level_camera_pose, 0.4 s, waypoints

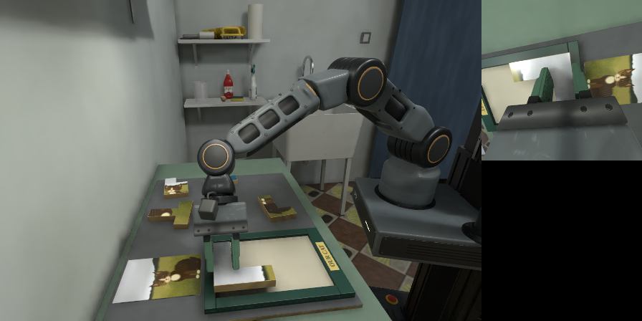R -36 354 364, 6 83 -55, -99 0 -11, 34. Camera 417, 0 39 92, 100 1 0
R491588341506583445401500489034

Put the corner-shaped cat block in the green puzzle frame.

R492589341506583445401500489000
